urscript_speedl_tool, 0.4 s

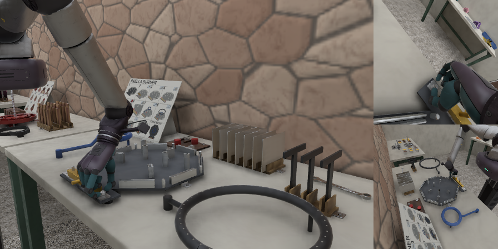R -229 346 724, 0 100 0, -42 0 -91, 10, tips 18 30 106, 18 65 108, 7 43 73, -10 41 65, -22 40 57. Base. Camera 1189, 0 22 98, 100 2 0

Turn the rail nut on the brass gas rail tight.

speedl(in_tool([0.000, -0.001, 0.000, 0.01, 0.00, -0.58]), a=5)
rq_move(231)
set_thumb([0.000, 0.000, 0.000])
set_index([0.000, 0.000, 0.000])
set_middle([0.000, 0.000, 0.000])
set_ring([0.000, -0.003, 0.001])
set_little([0.000, -0.003, 0.004])
set_base([0.000, 0.000, 0.000])
